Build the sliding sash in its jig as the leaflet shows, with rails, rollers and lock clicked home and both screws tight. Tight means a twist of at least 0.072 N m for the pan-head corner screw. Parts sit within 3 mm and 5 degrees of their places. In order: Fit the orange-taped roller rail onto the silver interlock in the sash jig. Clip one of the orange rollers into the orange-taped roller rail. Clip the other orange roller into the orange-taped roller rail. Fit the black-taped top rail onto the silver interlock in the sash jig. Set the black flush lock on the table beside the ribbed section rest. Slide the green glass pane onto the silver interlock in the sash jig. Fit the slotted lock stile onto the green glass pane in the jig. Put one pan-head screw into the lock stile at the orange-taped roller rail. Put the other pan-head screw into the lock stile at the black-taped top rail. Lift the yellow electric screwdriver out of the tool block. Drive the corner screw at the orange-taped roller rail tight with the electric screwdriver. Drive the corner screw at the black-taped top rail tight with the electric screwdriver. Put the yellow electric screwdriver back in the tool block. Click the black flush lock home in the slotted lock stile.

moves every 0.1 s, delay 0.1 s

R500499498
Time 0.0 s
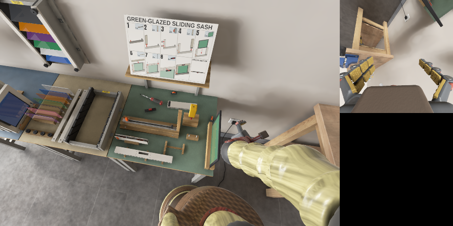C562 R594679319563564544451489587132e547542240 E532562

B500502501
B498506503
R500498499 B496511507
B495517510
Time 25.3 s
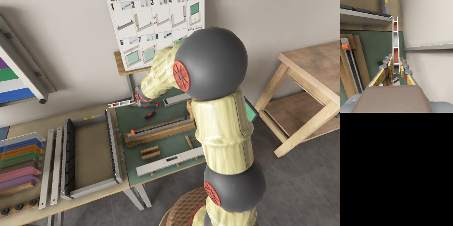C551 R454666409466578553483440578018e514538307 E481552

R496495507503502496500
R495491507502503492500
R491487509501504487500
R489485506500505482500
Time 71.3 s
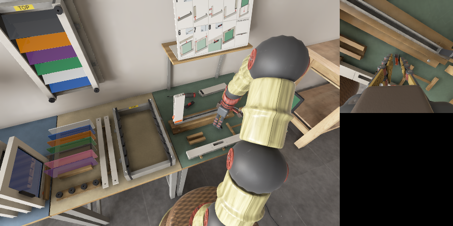C551 R572704397496600506565498576023e556553330 E481552

R499498499503499503500
hold
R500498499500500500500
hold
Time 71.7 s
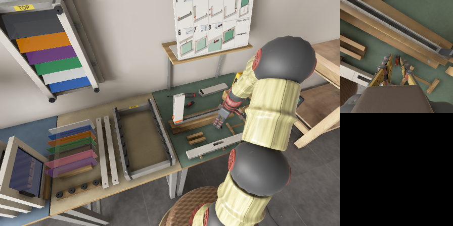C551 R572704397492599510564498577023e558552328 E481552

R499498499
hold
R500499499500501501500
R500500500499501501476
hold
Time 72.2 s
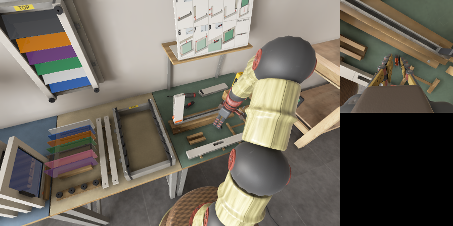C551 R572704397491599509565499576023e558553328 E481552

hold
R500498498
hold
hold
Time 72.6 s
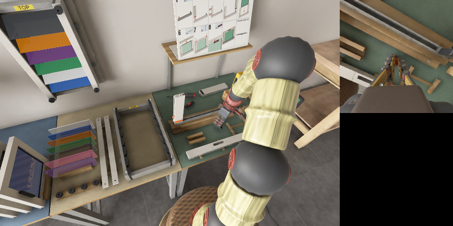C551 R572704397491599509565499576007e559553329 E481552

R499498499
hold
hold
hold
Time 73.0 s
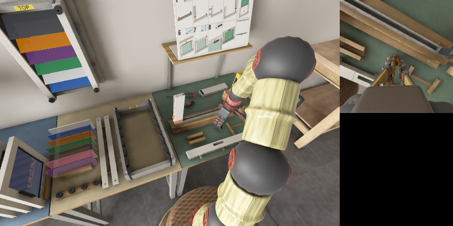C551 R572704398491599509565499576006e559553329 E481552

R499488499
R498478499499499499500
R494474499498496495500
R491477499496494491500
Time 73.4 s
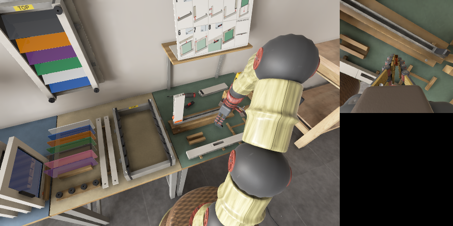C551 R571698398493599508564499577006e557551326 E481552

R488475500495492488500
R486473500494491487500
R486471499494491486500
R486470499494491485500
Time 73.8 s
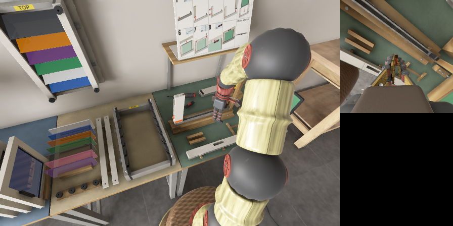C551 R566688398510600500553495584006e549546323 E481552

R486469499495491485500
R485470499495491485500
R484469498494492485500
R483469498494492485500
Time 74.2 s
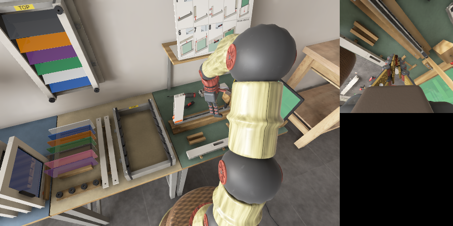C551 R560675398532595495540491591006e539543319 E481552

R482468498494492485500
R482469497494492485500
R481470495494493485500
R479471494495493485500
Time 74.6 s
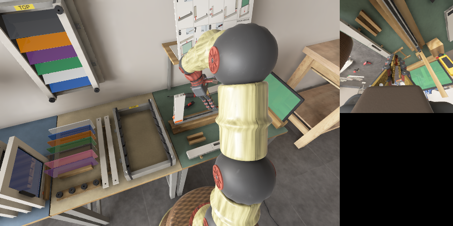C551 R552662397553584493526491596006e531542317 E481552

R477474492495493485500
R476478490494493484500
R474482487494492484500
R472484485495492485500
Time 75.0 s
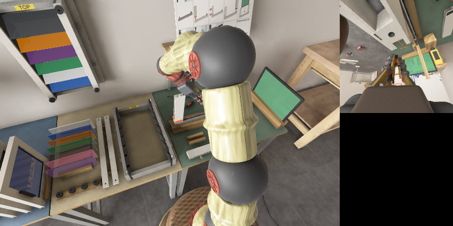C551 R542651394572569494514494599006e521542316 E481552

R469486481495492485500
R465489480496492485500
R460494480497491485500
R457500481497491486500
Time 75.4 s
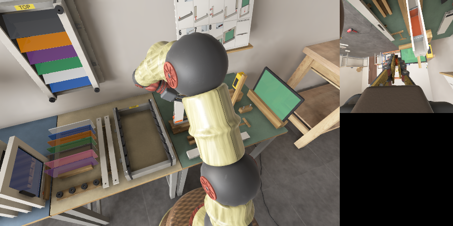C551 R527646386586551501500498600006e511544314 E481552

R455506484498491487500
R454511489499491487500
R454516494500491488500
R455520500501491489500
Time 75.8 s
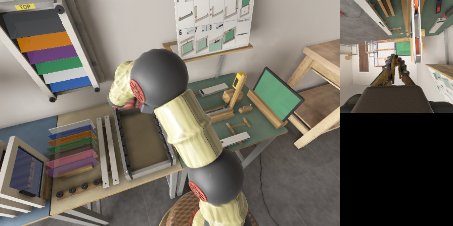C551 R506649381594532514485501599006e495551315 E481552

R461521507501491490500
R468521514501491491500
R481518519500492493500
R494514520500493495500
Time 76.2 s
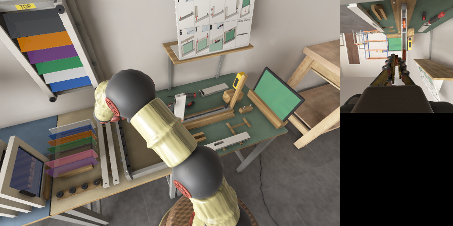C551 R490658385595517526473503596006e479565319 E481552

R507507516500496497500
R513503509
R510500504
hold
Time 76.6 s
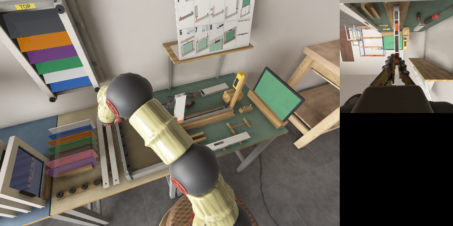C551 R492661391594513531468504595006e476571322 E481552

hold
R502499499
hold
R505499500502499500500
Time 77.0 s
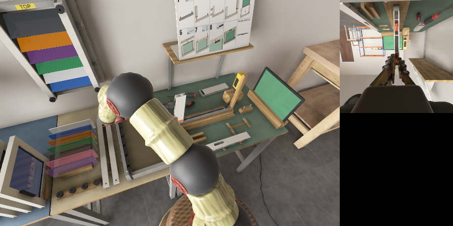C551 R492661391594513531468504595006e477571323 E481552

R507500502503498500500
R509500502503498500500
R511499502
R512499503
